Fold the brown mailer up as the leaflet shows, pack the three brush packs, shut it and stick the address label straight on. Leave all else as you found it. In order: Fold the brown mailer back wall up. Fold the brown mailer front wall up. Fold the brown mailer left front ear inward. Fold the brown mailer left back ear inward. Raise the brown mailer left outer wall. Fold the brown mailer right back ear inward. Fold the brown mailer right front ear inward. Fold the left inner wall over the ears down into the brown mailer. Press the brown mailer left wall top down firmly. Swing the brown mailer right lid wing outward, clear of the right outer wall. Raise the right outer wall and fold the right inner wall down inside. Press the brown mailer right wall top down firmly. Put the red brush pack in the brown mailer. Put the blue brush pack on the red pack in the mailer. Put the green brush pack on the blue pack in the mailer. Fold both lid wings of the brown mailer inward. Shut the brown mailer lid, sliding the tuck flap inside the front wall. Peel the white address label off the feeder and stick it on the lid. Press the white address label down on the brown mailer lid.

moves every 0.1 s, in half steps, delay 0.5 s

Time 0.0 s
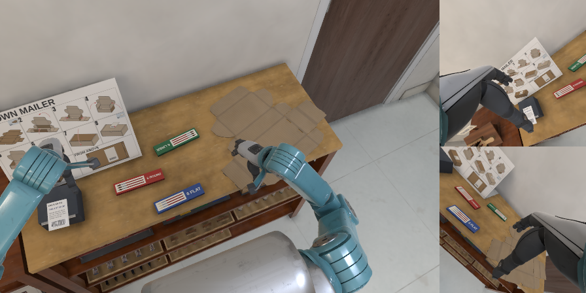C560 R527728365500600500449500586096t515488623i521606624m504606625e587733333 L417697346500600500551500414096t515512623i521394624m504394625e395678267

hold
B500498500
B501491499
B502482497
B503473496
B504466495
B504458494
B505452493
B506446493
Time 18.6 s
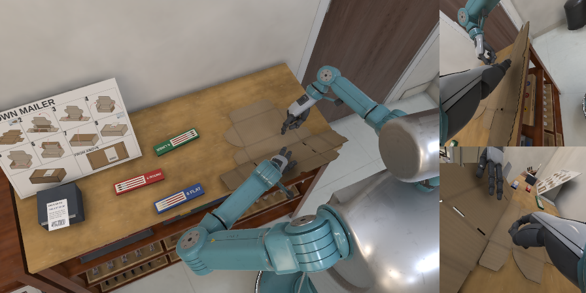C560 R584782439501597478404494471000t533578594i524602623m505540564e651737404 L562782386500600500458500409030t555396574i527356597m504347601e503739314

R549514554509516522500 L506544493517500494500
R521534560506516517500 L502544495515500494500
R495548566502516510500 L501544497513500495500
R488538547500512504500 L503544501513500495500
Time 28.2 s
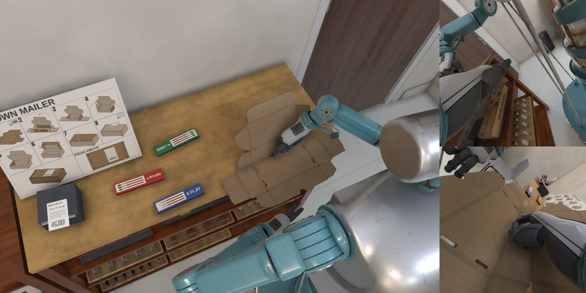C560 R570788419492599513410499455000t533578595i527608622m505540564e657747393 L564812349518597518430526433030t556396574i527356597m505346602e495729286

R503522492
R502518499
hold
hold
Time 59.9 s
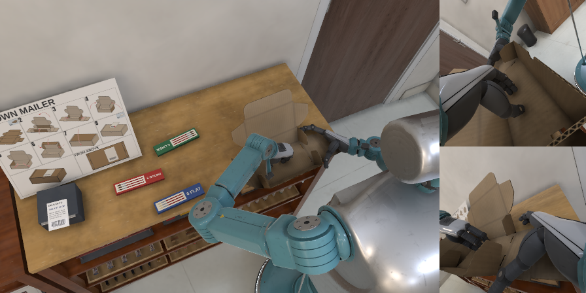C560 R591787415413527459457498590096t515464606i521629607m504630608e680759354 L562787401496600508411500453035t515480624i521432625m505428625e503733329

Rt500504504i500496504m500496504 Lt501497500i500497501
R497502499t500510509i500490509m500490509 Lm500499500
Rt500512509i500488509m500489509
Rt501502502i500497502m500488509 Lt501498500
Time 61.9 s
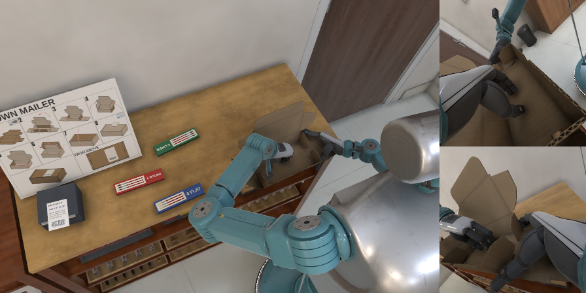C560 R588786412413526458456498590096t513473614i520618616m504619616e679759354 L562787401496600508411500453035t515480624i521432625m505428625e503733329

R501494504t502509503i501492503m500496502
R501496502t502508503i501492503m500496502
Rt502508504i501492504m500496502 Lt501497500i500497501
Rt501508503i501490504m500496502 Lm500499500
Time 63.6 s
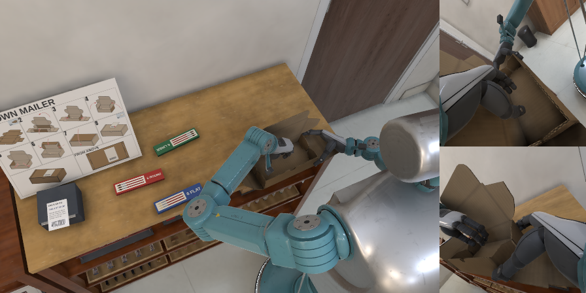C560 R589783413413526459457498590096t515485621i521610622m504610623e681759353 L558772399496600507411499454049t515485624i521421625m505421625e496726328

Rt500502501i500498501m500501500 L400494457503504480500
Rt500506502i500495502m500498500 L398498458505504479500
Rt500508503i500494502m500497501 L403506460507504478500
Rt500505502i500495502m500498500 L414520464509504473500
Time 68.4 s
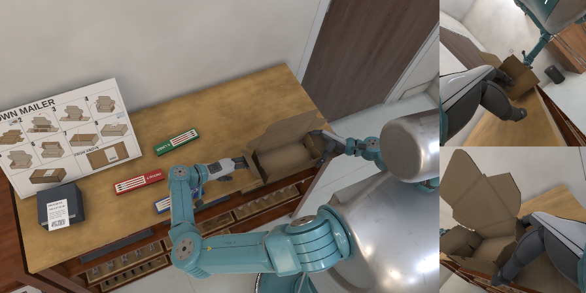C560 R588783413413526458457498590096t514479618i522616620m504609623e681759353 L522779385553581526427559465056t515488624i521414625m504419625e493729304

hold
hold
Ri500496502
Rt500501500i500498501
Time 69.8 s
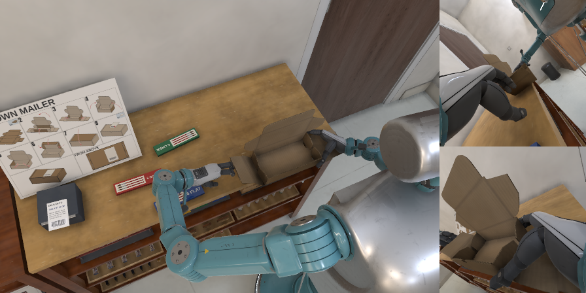C560 R588783413413526459457498590096t514474616i522619618m504613621e681759353 L513778380550583524425556464053t515488624i521419625m504419626e491726302

Rt501510504i499487506m500496501
Ri499489505 L503500501
Rt499500501i500501499m500500501 L513496512499502503500
Rt499495498i501508496m500503499 L526490522499506503500
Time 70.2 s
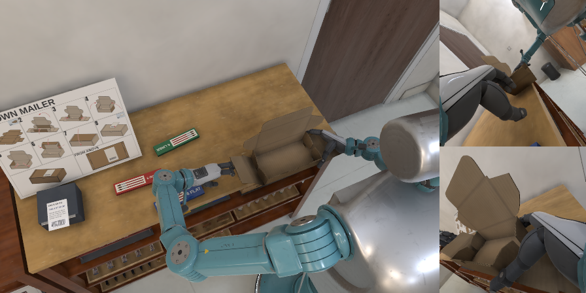C560 R588783413413526459457498590096t514473614i522619617m504615621e681759353 L513778380550583524425556464053t515488624i521419625m504419626e491726302

L532488526500506500500
Rt499497498 L533488526500504500500e502500521
Rt500499500 L533490526501504497500e503500520
L535490523502504495500m500500499
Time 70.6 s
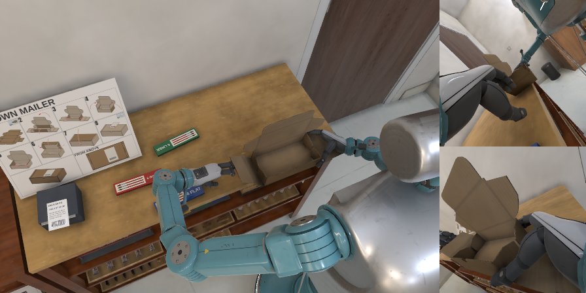C560 R588783413413526459457498590096t515478617i521612620m504611622e681759353 L514778381550584524425555464053t515488624i521419625m504419626e491727303

L536492522505502490500
L536492521506500487500
Rt499500499 L535492519507500485500
L534492517507500485500
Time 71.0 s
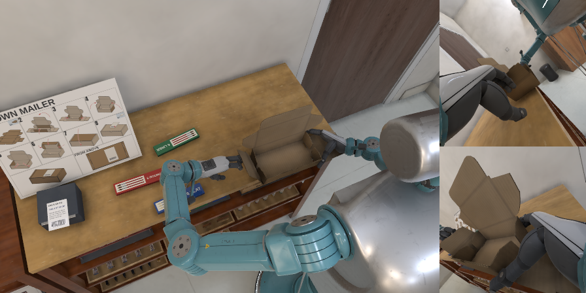C560 R589783413413526459457498590096t514473614i522620616m504614620e681759353 L521775387551583522423555467053t515488624i521419625m504419626e492727307

Rt500500499 L536494516507500485500m499499501
Ri500499500 L536496516507500485500
Rt501501500 L523496510
hold
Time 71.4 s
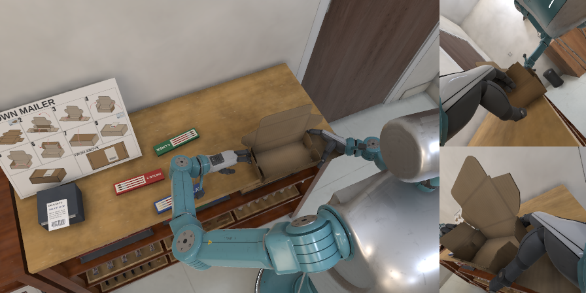C560 R589783413413526459457498590096t514472615i522620616m504615620e681759353 L529773392558577524428563470053t515487624i521419625m504420625e495731311

Rt501500500 L503500501500500500500i500497500m501500500
Ri501498501 Li500496500
Rt501499500i500497501m500498501 L503502501
Rt501513506i499490504m500495501 L507510506500506500500i500495501
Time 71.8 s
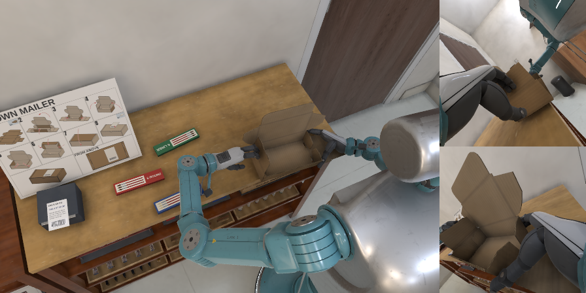C560 R589783413413526459457498590096t514473614i522620616m504615620e681759353 L535772395566570528435571473052t515487624i521422625m503419625e498734312

Rt502529510i499481507m500490502 L512518510500512500500
Rt504542510i499475507m500486502 L520520514501510497500i500495501
Rm501487502 L524518512
Rt501535506i499481505m501485502 L527514513499502503500
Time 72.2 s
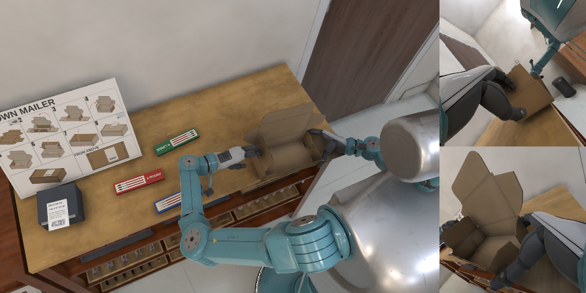C560 R589783413413526458457498590096t514474614i522620616m504614620e681759354 L536772395566570528435571473052t515487624i521421625m504419625e499735313

Ri500481505 L527512515497500508500i500501499
Rt498534505 L524514517496500512500i500502499m500497501
Rt497533504i501482504 L516514513496500512500e496494512
Rt497528504i501486504m501488502 L509512507i500501500m499499501
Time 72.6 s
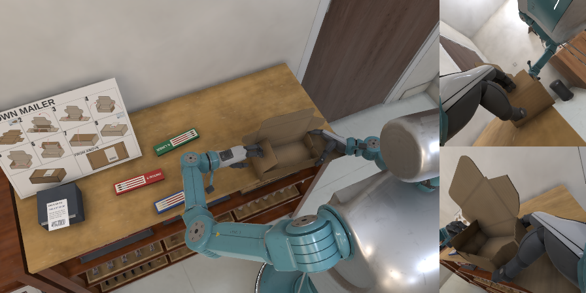C560 R589783413413526458457499590096t516484620i521609620m503610622e681759354 L539775397569568525435573478054t515487624i521417626m504421624e502736319

Rt496523504i501489503m501489502
Rt496518504i501491503m501490502 L500504500499500503500i500501500m499501500
Rt496514503i501493503m501490502 L500504500m500502500
Rt496511502i501494502m501491501 Lm500501500
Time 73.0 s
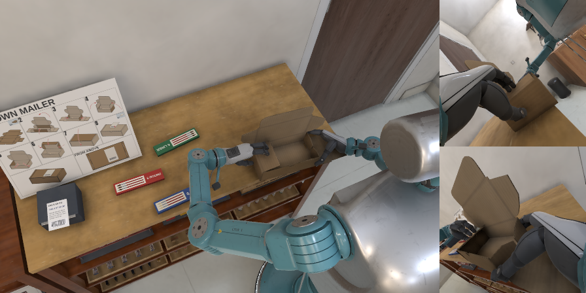C560 R589783413413526458457499590096t516484620i521610620m503609622e681759354 L543777400565573523431569477055t515487624i521418625m504418625e503736322

Rt499506501i500497501m500496501 L501506502495502510500t500492500i500504500m500503499
Rt501500500i500499500m499500500 L501508504490504525500
Ri500499500m500499500 L500510506488504535500i500504500
Rm500499500 L502510506489502538500i500504500m500503500
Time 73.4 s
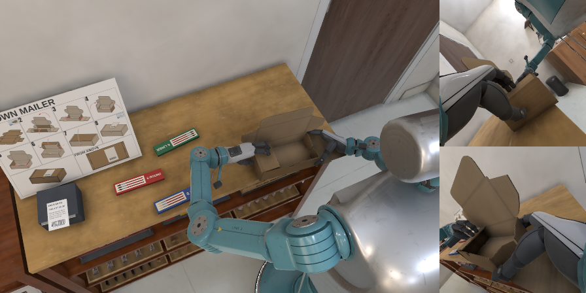C560 R589783413413526458457499590096t515484621i521611620m504610622e681759354 L544777401564574523430568476055t515488624i521419625m504417626e503736322

Rt499501500 L502508506489502538500t500496500i500505500m500503500
L501508504488502537500t499496500i500506500
L503510501488500537500t500496500m500503500
Rt498503500i500498501m501498500 L503510501488500537500t500496499i500504500m500503500
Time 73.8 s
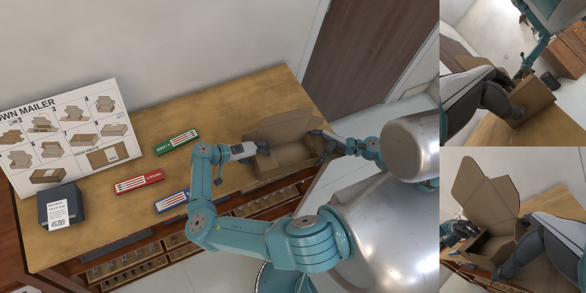C560 R589783413413526458456499590096t516483620i521612619m503612622e681759354 L544779401553583517421555474048t516483624i521421625m504419625e500733323

Rt498503501 L503510501487500539500t500496499i500504500m500503500e491468527
Ri500497502 L503510501489500538500t500496499i500504499m500503500e495470532
Rt499500500i501505498m501501500 L501508502491500527500
Rt500505502i501503499 L500504500496500512500i500504500m500502500
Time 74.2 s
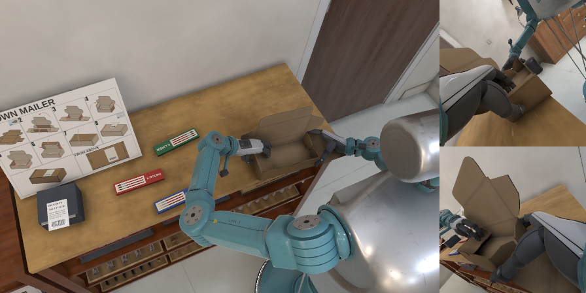C560 R589783413413526458457499590096t516482620i521612619m503612622e681759354 L543781402528596509409529472040t515478624i521425625m504422625e497728326

Rt500509503i501500500m500499501 Lt500498500m500502500
R500500500t500507502i500497501 Lt500497500
Rt500505502m500497501 Lt500495500i500503500m500502500
Rt500503501 Lt501493499i500505499m500503500
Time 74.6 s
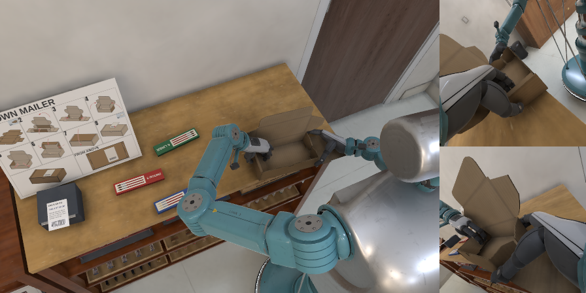C560 R589783413413526459457499590096t516482620i521613619m504612621e681759353 L543783402503600501405503470032t515474623i521428625m504426625e496722331

Rt500504501 L500500500498500501500t501492499i500506499m500503500
L497500499499500503500t501491498i499507499m500504500
L497500499499500503500t501490498i499507499
Rt501505502 L497498499t501489497i499507498m500504499
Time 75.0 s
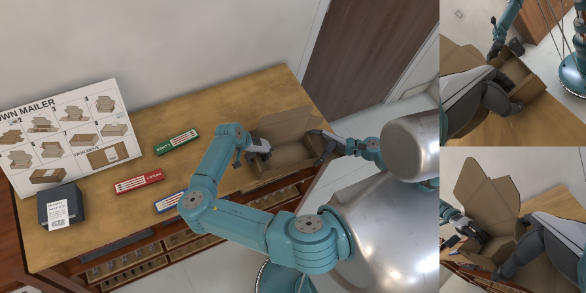C560 R589783413413526458457499590096t516484620i521615618m504613622e681759353 L543783402501600500405502470030t515474624i521430625m504428625e496722332

Rt501506502i500498501 L496496500t501489497i500507498m500504499
L496494500t501489497i500508498
Rt500505502 L497494499t501489497m500503499
L497496499t501489497i500507498
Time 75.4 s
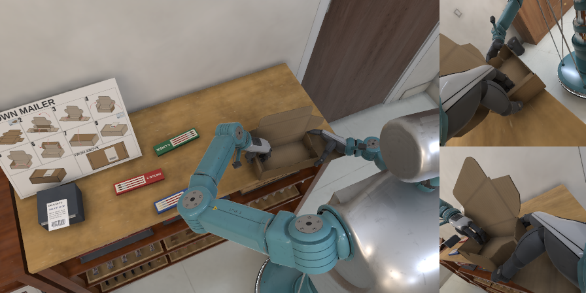C560 R589783413413526459457498590096t516484620i521614618m504612622e681759353 L542783401500600500405500470022t516470623i521434625m504432625e496722332

Lt501488496i500507498m500503499
Rt501504501i500499501m499498500 Lt501488496i500508498m500503500
Rt501503501m499499500 Lt501488496i500508498m500503500
Ri500500501 Lt501487496i500507498m500503500
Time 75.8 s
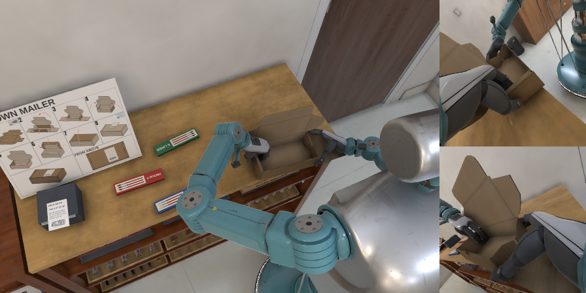C560 R589783413413526459457498590096t516484620i521614618m504612622e681759353 L541782401500600499405500470012t516465622i521439624m504436624e495721331

Rt501502501 L503500501t501485495i499509497m500503499
R496500501t501502501i500499500 L501500502t501484494i499510496m500504499
Rt501501500i500500499m500501500 L501500504t502483493i499512496
R496500501t500501500i500501499m501500500 L501500504t502482493i500513496m501505499
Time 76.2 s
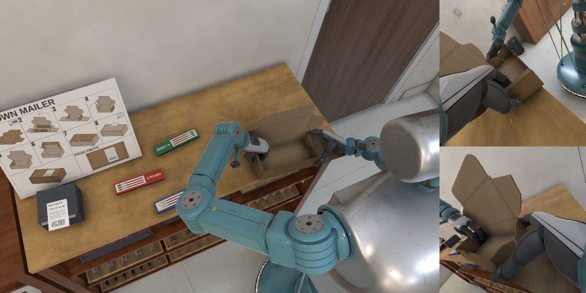C560 R589783413413526459457498590096t516483620i521614618m504612622e681759353 L541782401500600499405500470007t516462622i521442623m504439623e495721331

Ri500501500 Lt502481492i500514495
Rt500504501i500498501m501498500 Lt502479491i499515494m501506498
Rt500508503i500495503m500497501 Lt502478490i498516493m500507497
Ri500495502 Lt502477490
Rt500504502i500498501m500499501 Lt503476489i499517493m500507497
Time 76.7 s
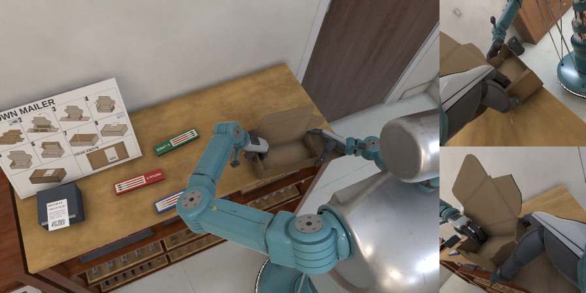C560 R588783413413526459457498590096t516482619i521616617m503613621e681759354 L541782401500600499405500470004t515461622i521442624m504441623e495721332

Rt500501500i500500499m500500499 L501504502501502502500t503475488
R504502500500504500500t500499499i500502499m500501499 L501506504t504474488i500518492m500508497
R521502505500516500500t500498498i500503498m500502498 L501504504500502500500t504473487i501519492
R541500508500526500500t501497498i500503498m500503498 Lt504472486i501520491m500509496
R562498506500520500500t500494497i500506496m500506496
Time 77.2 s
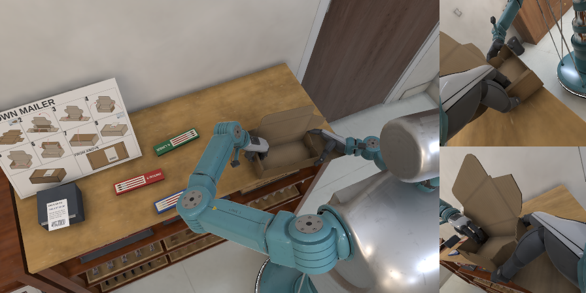C560 R588783413413526459457498590096t516482620i521615618m504612622e681759354 L541782402500600499405500470004t515461622i520443624m504442624e495721332

R564498505500510500500t500493497i500504498m500506497 Lt502470485m501509496
R540498504t498495497i500502499m500505497 Lt503468483m501511495
Rt499497498i500499501
Lt505467482i492519491m500512494
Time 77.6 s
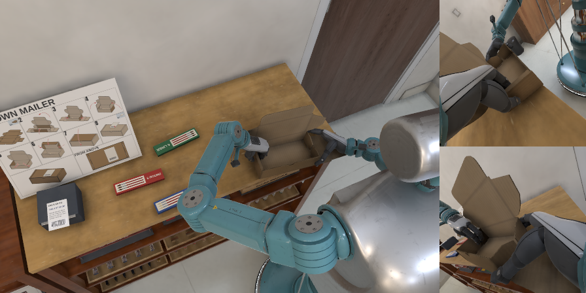C560 R590784414411526463461498592096t516481619i521616617m504613621e682759351 L541783402500600500404500471004t515461623i520442624m504442624e496721332

Lt505466481i492519490
R500500500
Rt500501501m500500501 Lt507465481i495521489m501513494
R510490498505490490500t500505504i500494505m500494505
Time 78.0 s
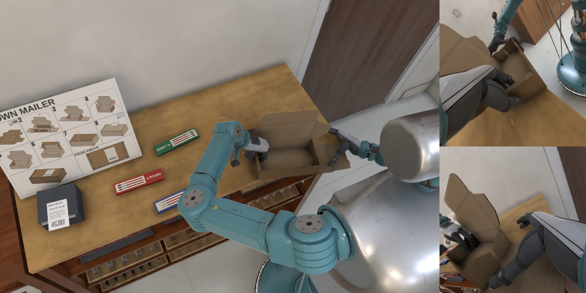C560 R602783416408526472471498596096t515474615i521621614m504620617e688757345 L541783402500600500404500471003t516461623i527445624m505441624e496721332

R526476494512478476500t500512507i500489508m500488508
R533468492516470468500i500487508m500487507
R532468490516468468500t500508504i500485506m500487505
R526468490518468468500t500506502i500484503m500488502 L500502500
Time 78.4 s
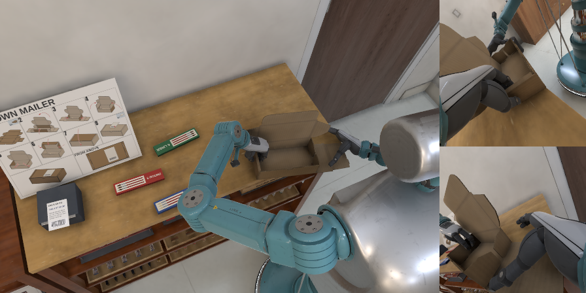C560 R601783415408526472470498596096t515473615i521620615m504621616e687757345 L541783402500600500404500472003t514461623i523444624m504441624e496721332

R519466488518468469500t500509503m500489501 L500504500
R506466487520466473500t500511502i500492500m500489500 L500504500
R495468487522466474500t500507501i500491500m500488500
R484466487525466475500t500505500i500487500m500488500
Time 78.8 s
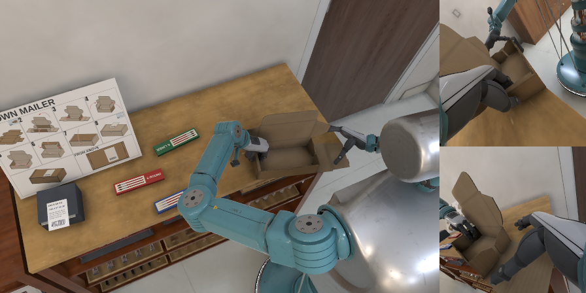C560 R607779414419544461455497589096t515484621i521609623m504609624e701751355 L541783402500600500404500472003t515461623i523444624m504441624e496721332

R475466486526464477500t500506500i500486500m500488500
R466466485527464481500t500511500i501487500m500488500
R461468483527464481500t500514500i501488500m500488500 Lt508465480i496522488m500513493
R459470482528464483500t500513500i500488500m501488500
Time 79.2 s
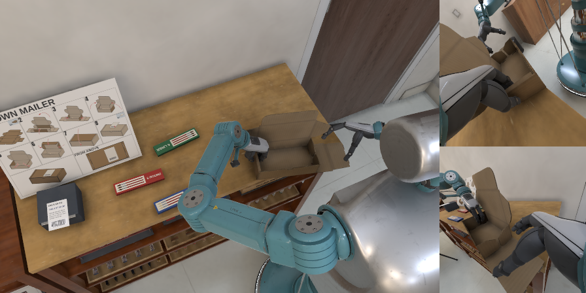C560 R611773411442566452434497575085t515494624i521594625m504595625e707745367 L541783402500600500404500471003t515461623i523444624m504441624e496722332

R454472481528464483500t500512500i500489500m501488500
R450476481530466484500t500512500i500490500m501488500 Li497520490
R445478480531466486500t500511500i500496500m500495500
R443480479531464486500t500511500i500496500m500496500
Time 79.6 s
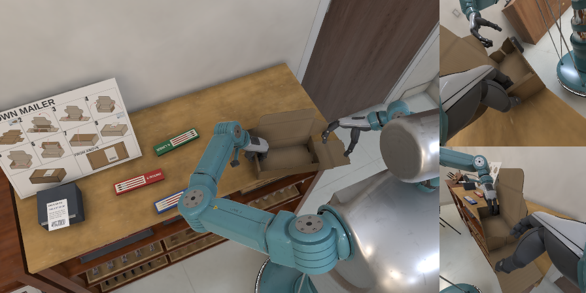C560 R606766408467583455416496555060t515503624i521577625m503579625e701743381 L541783402500600500404500471003t515462623i523445624m504442624e496721332

R440484478531466486500t500511500 Lt509462478i498519490
R438488479532466488500t500501500i500499500
R436490479532466490500t501511497i499491497m500495498
R436494479533468492500t500499500i499500500m500500501 Lt508465480i499522489
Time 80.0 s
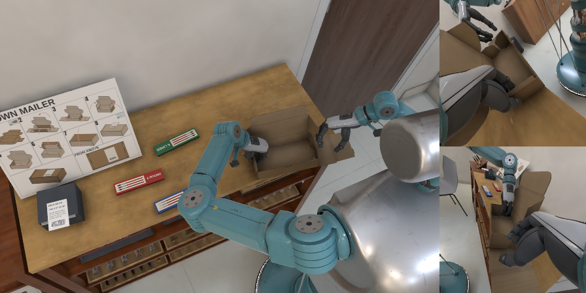C560 R597761404488594469405498531030t515518624i521564625m504563625e688743393 L541783402500600500404500472004t514463624i522446623m503442623e496722332

R436496479531470492500t500503501i500501501m500501501
R435500480527474492500t500499501m500502501
R435504482523478493500t501512497i500493498m500497498
R438510483518482495500t500502500i501500500m500501500
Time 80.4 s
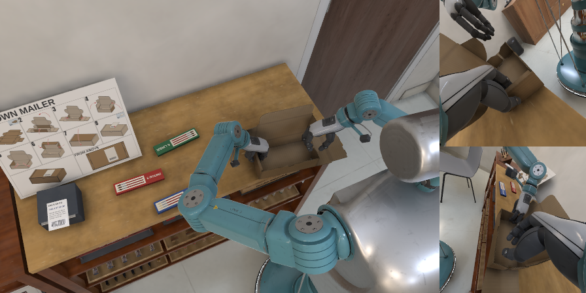C560 R585758400503600491400503506019t515527624i521562625m504561625e670741401 L541783402500600500404500472003t515461623i521444624m503443623e496722332

R439516485512488498500i500502500m500501500
R439520487506494500500
R440524489
R441526491500498500500
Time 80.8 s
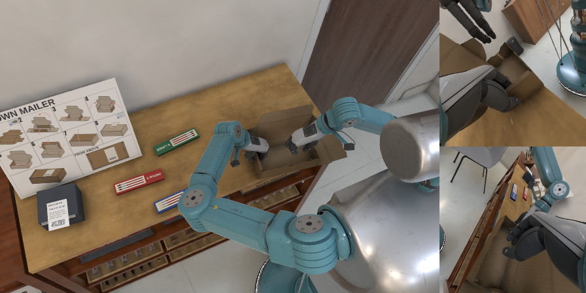C560 R571758397509599514402511486015t515531624i521561626m504561625e653737404 L541783402500600500404499472003t515461623i521444624m503443623e496722333

R443526490
R459518492501500502500
R483508496
hold
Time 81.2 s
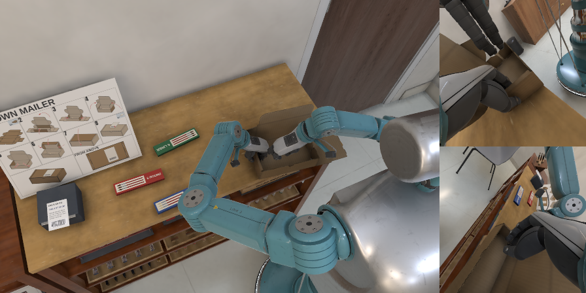C560 R558761394509597523403514480013t515533624i521561625m504561625e641736401 L541783402500600500404499472003t515461623i521444624m503443623e496722333

hold
R499516503500502500500
R498530505500504500500
R497530503500504500500
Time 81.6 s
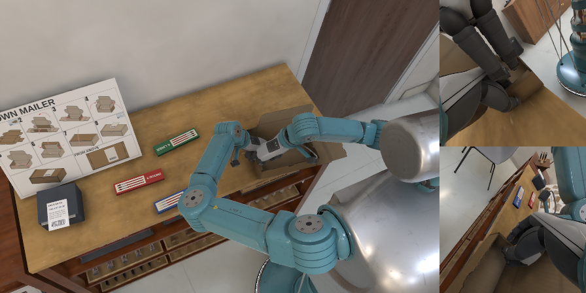C560 R548766392510597523403515479014t515532624i521562625m504561625e634735399 L541783402500600500404500472003t515461623i521444624m503443623e496722332

R498522501
R500520500
R504526500
R507532502i501505502
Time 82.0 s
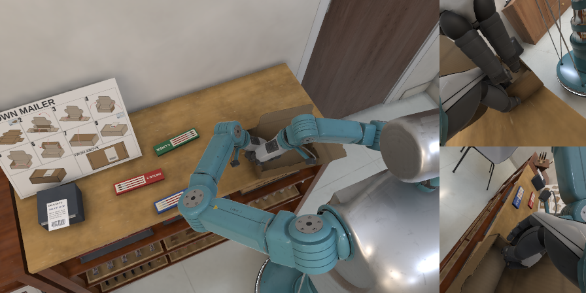C560 R548768392509597523403514480014t515532624i521562625m504561625e635736398 L541783402500600500404500472003t515461623i521444624m503443623e496722332

R508536503
R510536503i501509504
Ri502512505
Ri502514506
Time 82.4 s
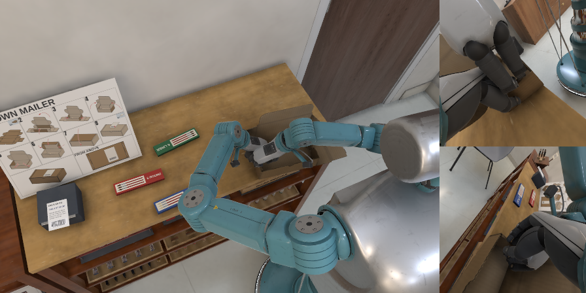C560 R547771392508597523403513481012t515532624i520557623m504561625e635737397 L541783402500600500404499472003t515461623i521444624m503443623e496722333

R514532503i502516506
Ri502518506 Lt507466481i499523488m502513493
Ri502520505
Ri502522505
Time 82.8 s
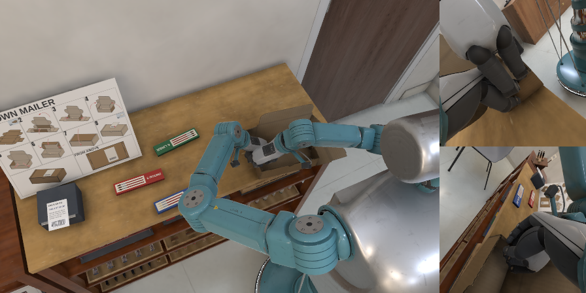C560 R546772392507597523402511481010t515532624i520553622m504561625e635737396 L541784402499600500404499472003t515461623i521443625m503442624e496722333

Ri503523505
Rt500498500i503527505m500502500
R514522503t500492500i503534504m500508500
R519508504t500487500i503543502m500513500
R519492505t500483500i502549498m500517500
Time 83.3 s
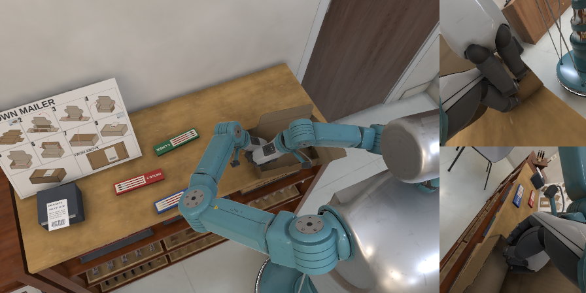C560 R546771392507597523402511481010t515532624i521554623m504561625e635737396 L541784402499600500404499471003t515461623i521443625m503442624e496722333

R519478505t500482500i501542493m500518500
R526454505498500501500t500481500i498506498m500518500
R538452505493502503500t500481500i498495502m500518500
R556456506483502506500t500482499i498494504m500518500
R566466505478502510500t500482497i499505500m500518499
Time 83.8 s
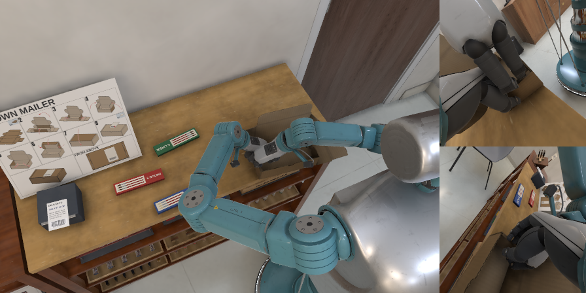C560 R548771393508597522403512481029t515526625i522571626m504568625e636737397 L541784402499600500404499471003t515461623i521443624m503442624e496722332

R546482504486502508500t500483494i500512495m500518495
R515494501494500502500t500484492i500516491m500517492
Rt500483490i500517489m500516489
Rt500482487i500518487m500514489
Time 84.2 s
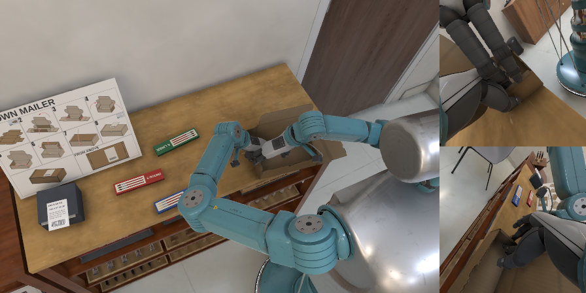C560 R554763394508598520402512482078t515503625i522603623m504591625e640736400 L541783402500600500404499472003t515461623i521443625m503442624e496722332

Ri500512490m500512490
Rt500494494m500508494
R503500501t500498497 Lt506470485i499522489m501512493
R531498509496500506500 Lt503485494i499510496m501506497
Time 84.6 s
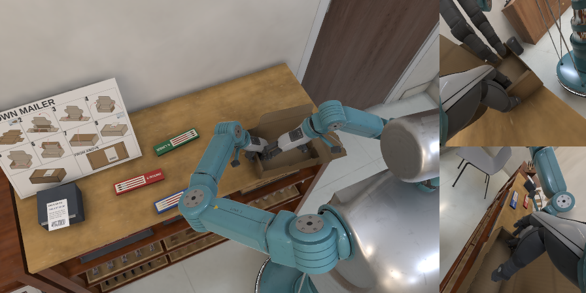C560 R563759394503599510402505482096t515482620i521612620m504613621e650738402 L541783402500600500404499472003t515461623i521443625m503442624e496722332

R575496523490498512500t500499499 Lt500501500i501500500m500499500
R604494531489498517500 Li501499500
R608494531489498517500 Lt500501500i501499500m500498500
R608494530487498518500 Lt500501500i500498500m500498500
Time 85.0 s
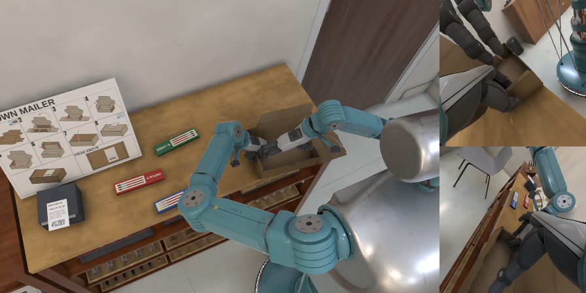C560 R563759394503599510402505481096t515465607i521629607m504629609e649738402 L541783402500600500404499471003t515461623i521443625m503442624e496722332

R606494530487498518500 Lt500503500i500496500m500496500
R575496523492498512500e590484476 Lt500513500i500489500m500490501
R531498509 Lt500516501i500484500m500487501
Li500490500
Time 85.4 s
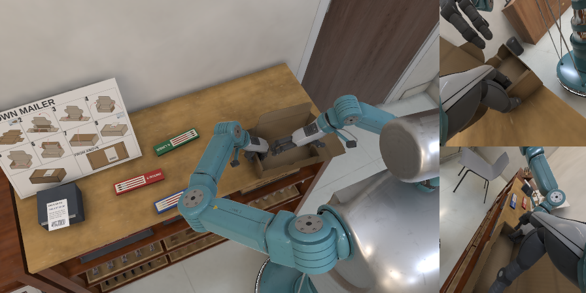C560 R576758398495600505402496481096t515464606i521630607m504630608e666740402 L541783402500600500404499471007t515463623i521441625m503441624e496722332

Lt500506501m501495501
hold
hold
R541514518497500508500 L500456500
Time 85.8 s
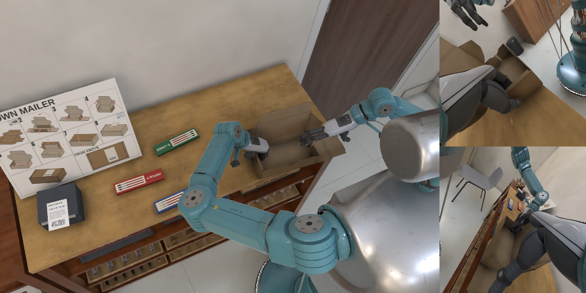C560 R597756404483598497404482480096t515464606i521630607m504630608e693737397 L541783402500600500404499471021t515470623i521434625m503434624e496722332

R584526534496500517500 L497416497
R602532538497502520500 L489416483498498501500
R598536531497504520500 L478446470498496501500
R588546518498510518500 L475482475
